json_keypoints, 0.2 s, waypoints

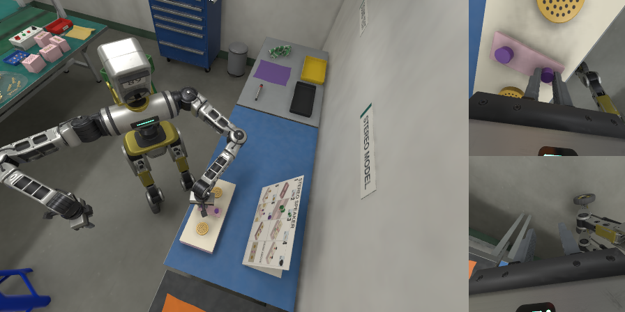R 329 -360 953, 0 0 -100, -100 1 0, 40. L 456 104 876, 0 0 -100, -51 -86 0, 21. Base. Camera 814 -7 1932, -44 31 -84, 47 88 8
{"right": {"points": [329.5, -359.7, 1073.2, 359.3, -360.3, 953.2, 299.2, -359.5, 953.3]}, "left": {"points": [456.2, 104.7, 996.1, 445.8, 86.7, 876.1, 466.7, 121.9, 876.0]}, "base": [0.0, 0.0, 0.000]}

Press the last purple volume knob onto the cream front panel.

{"right": {"points": [330.7, -359.3, 1072.8, 360.5, -360.0, 952.7, 300.4, -359.2, 952.8]}, "left": {"points": [456.4, 104.8, 988.1, 449.2, 92.3, 868.1, 463.4, 116.2, 868.0]}, "base": [0.3, -0.1, 0.000]}
